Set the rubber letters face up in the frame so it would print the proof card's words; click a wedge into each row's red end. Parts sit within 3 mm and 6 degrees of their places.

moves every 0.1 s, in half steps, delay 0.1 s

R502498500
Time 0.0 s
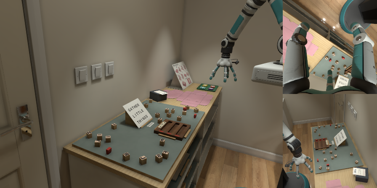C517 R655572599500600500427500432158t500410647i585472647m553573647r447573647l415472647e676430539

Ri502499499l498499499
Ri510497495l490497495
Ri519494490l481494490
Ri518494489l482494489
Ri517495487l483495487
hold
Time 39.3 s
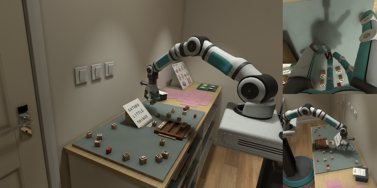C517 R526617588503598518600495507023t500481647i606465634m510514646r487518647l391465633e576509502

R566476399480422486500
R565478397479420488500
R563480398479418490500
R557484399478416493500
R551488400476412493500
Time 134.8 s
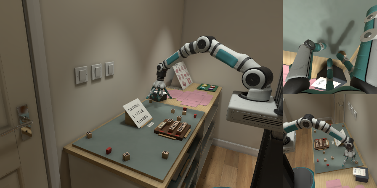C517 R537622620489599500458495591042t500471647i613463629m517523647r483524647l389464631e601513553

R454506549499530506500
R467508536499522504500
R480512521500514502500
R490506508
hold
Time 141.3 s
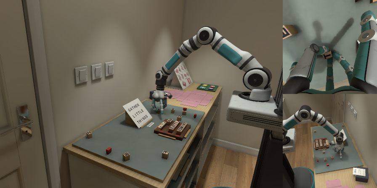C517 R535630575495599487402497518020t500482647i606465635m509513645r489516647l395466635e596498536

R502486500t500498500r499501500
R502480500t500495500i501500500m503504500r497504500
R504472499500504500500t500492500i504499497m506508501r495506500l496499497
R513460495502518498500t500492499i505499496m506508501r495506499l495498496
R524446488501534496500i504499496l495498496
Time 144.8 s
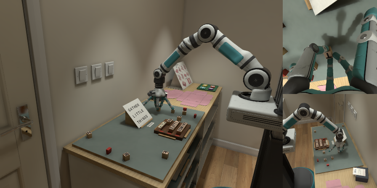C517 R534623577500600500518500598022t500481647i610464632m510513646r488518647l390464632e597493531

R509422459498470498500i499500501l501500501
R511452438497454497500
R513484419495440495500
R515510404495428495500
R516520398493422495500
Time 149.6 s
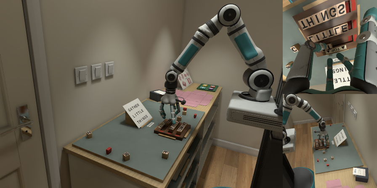C517 R545617518500600502402499520041t500471647i610464632m517523647r483523646l391464633e607474502

B500514500
Rl496499496 B500525500
B501534500
B501542500
Rl497499498 B501549501
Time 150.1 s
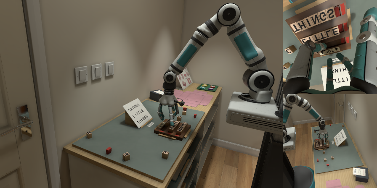C517 R541617510499600502402499520041t500471647i610464632m517523647r483523646l391464632e602474494

B501554501
Rl497499497 B501558500
B501561500
B501563501
B501562501
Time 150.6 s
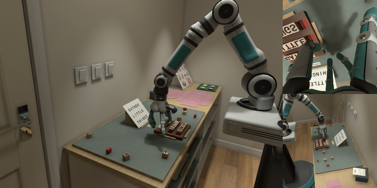C517 R527617487499600502402499520041t500471647i610464632m517523647r483523646l388464630e587474468

B501559500
B501554500
B501549500
B500543500
B500535500
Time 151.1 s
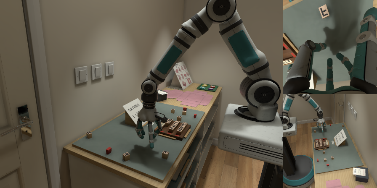C517 R510617456500600502402499519041t500471647i610464632m517523647r483523646l388463629e571474441

B500526501
B501516501
hold
hold
hold
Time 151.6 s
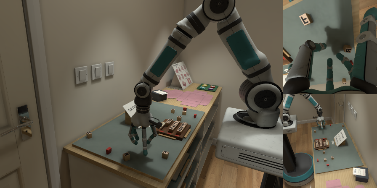C517 R504617445500600502402499519041t500471647i610464632m517523647r483523646l388463629e565474430

hold
hold
hold
hold
hold
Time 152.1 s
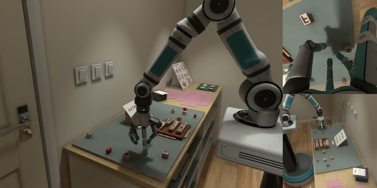C517 R504617446500600502402499519041t500471647i610464632m517523647r483523646l387463629e565474430

R490500508500502500500
R471500517500506502500
R443504531498510502500
R419506543497514505500
R405508552497516505500
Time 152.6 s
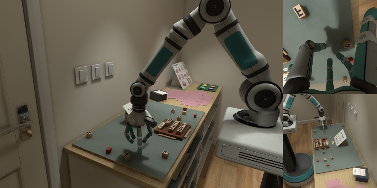C517 R497617449499600502403498523041t500471647i610464632m517523647r483523646l387463629e561477432

R400506555499518506500
R398506556499518506500
R397506554497518507500
R398508556497518507500
R398508556497516507500
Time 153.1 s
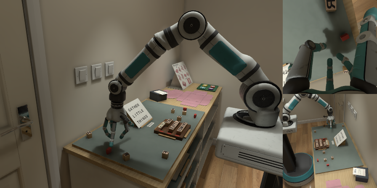C517 R469620464495600500408495539041t500471647i610464632m517523647r483523646l387463629e547492440

R399508553497516507500
R403506552497518507500
R416506545499516504500
R427506539499512504500
R438506534499510504500
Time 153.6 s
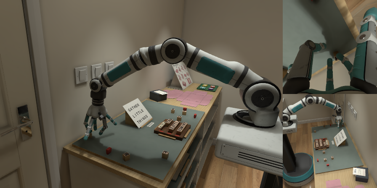C517 R444622477491600498415494552041t500471647i610464632m517523647r483523646l387463629e534516447

R455510527499508504500
R473510516499506504500
R489504507
hold
hold
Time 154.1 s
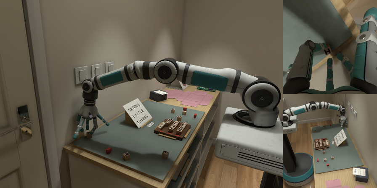C517 R431626483489599498419493559041t500471647i610464632m517523647r483523646l387463629e530535450

hold
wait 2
R504496501
hold
hold
R504510501500498500500t500502500i503499497m499499500
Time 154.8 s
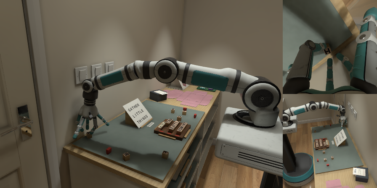C517 R431625483489599498419492559041t500471647i610464632m517523647r483523646l387463629e530534450

R506522501t500505500m497496500r502497500
R506522501t500508500m495494500r504494500
R504514501t500510500m494492500r506492500
Rt500506500m496495500r507491500
Rt500506500i502499498m496495500r503496500
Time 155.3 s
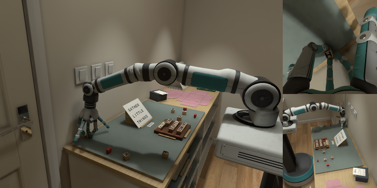C517 R431630484489599498419492558028t500479647i611464631m513518647r486518647l387463629e529537450

Rt500504498m499498499r501498498
R502496500i500500499l503501503
R504486501i499500501r501497497l504502504
R511472502
R535460509500496500500l502500501
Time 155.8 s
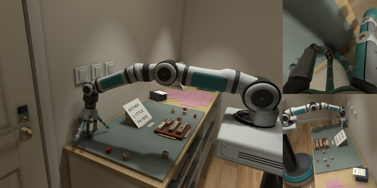C517 R431629484489599498419492558023t500482647i609464633m511514647r487518647l389464631e530536450

R563458517500492498500i500501500
R590460525497490497500l502500501
R605464528497490497500l502501502
R613468530497488497500i498500501l502501502
R615470530497488497500t500502499i497500502r502497499
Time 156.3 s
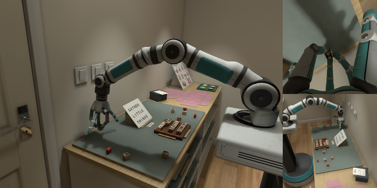C517 R449619489490599496415494552023t500482647i609465633m511514646r487518647l393465634e538512453

R615474530497488495500
R615478530497488495500
R615484530497488495500
R618486531497488497500
R618492531497488497500
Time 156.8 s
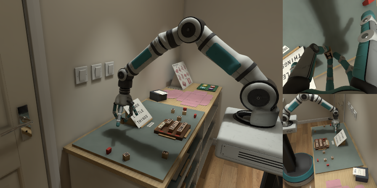C517 R480613496494600493409498542023t500481647i606465635m511514646r487518647l394465635e554492456

R618496531497488495500
R616502532499486494500
R615508530497486497500
R615512530497488497500
R613514530497488497500
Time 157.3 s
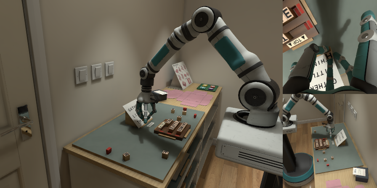C517 R512613505498599490405501531023t500481647i606465635m511514646r487518647l394465635e569483459

R609516529497488497500
R602516526497490497500
R576516518499492496500
R545516510
R519510504500498498500
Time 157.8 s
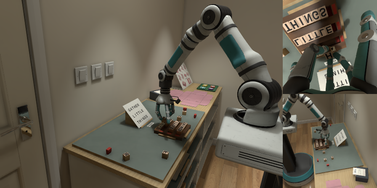C517 R539618512501599487402504521023t500481647i606465635m511514646r487518647l394465635e579480464

hold
hold
hold
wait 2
R500500498
hold
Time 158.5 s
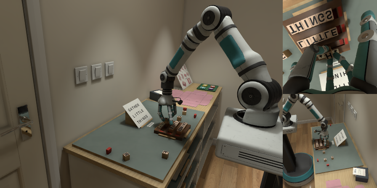C517 R541619513502599487402505520023t500481647i606465635m511514646r487518647l394465635e579481465

hold
hold
R504514501502500498500
R508530500501498496500
R506528501
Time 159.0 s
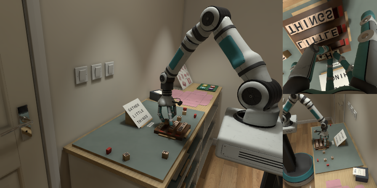C517 R541622513503599487402506520023t500481647i606465635m511514646r487518647l394465635e578482466

R502518502
R500506500502500502500
R500502500503500505500
R502504498506500509500
R505508497507500513500
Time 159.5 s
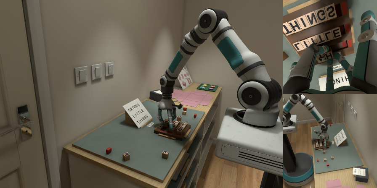C517 R541626513502599489402505519023t500481647i606465635m511514646r487518647l394465635e577484468

R506510499507500513500
R508508500507500511500
R508504500
R507502505r501496498
hold
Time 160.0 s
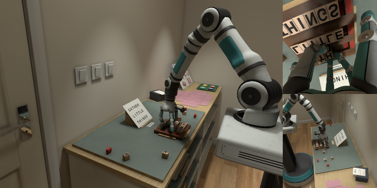C517 R543628513493600494402494519023t500482647i606465635m511514646r487519647l394465635e579482468

hold
hold
Rt500501500r501498500
R502500500t500501500r500500501
R502498500t500499500m500501500r500501500
R502496500m501501500r499500499
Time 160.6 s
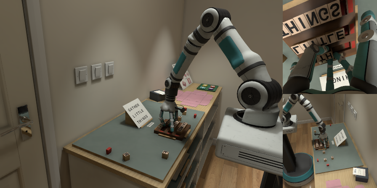C517 R543628514493600494402495519023t500482647i606465635m511514646r487519648l394465635e579483468

R502492500t500498500m501501500r499500499
R502486500t500498500m501502500r499501500
R502480500t500495500m503505500r497504500
R503476505500496502500t500491500i504499497m505508500r495506500l497499497
R510478524502482502500i505499496m505507500l495498496
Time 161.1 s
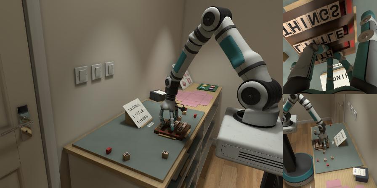C517 R543626514493600494402495519029t500478647i606465635m512516646r486521647l394465635e580481467

R517484547504464499500i505499496r498502500l495498495
R527492574504446501500i503499497r500499500l496499497
R534498595506432501500i502499498
R538500606508422500500l497499497
R539500610508418500500
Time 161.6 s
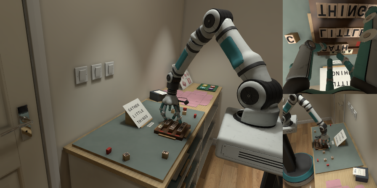C517 R548623530495600495402494480043t500471647i611464630m517523646r482524647l389464631e583484472

R539500612506418499500i501500499
R539500612506418499500
R539500610508418498500
R538500606508420498500
R533502593506428499500
